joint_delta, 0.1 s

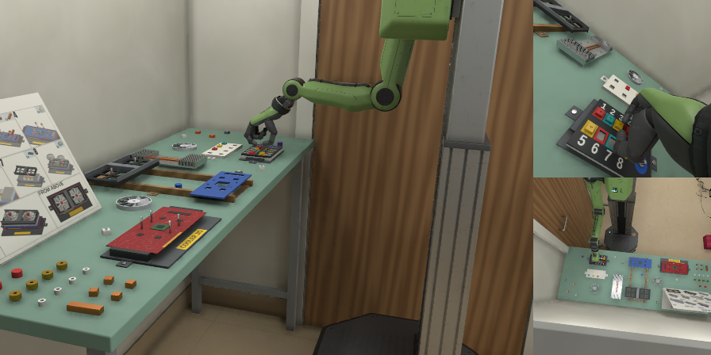R joints 2 1 94 -59 0, 502 -162 33, 0 -1 -100, 100 -1 0, 7, tips 17 32 106, 17 64 110, 6 44 74, -10 40 66. Torso joints 823. Base. Camera -4 1564 454, 26 -92 -28, -96 -28 3

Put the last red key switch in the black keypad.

R500500502498500499i501498497m500500500r500500500 B500500500
